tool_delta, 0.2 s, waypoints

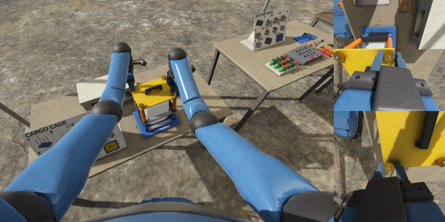R 45 612 567, 0 100 0, -52 0 85, 36. L -198 614 612, 1 100 0, -23 1 97, 36. Base. Head 0 54. Camera 910, 0 81 58, 100 0 0

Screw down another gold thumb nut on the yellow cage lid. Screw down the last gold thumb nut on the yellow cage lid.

R500500500500500500464 L500500500500500500467 B500500500
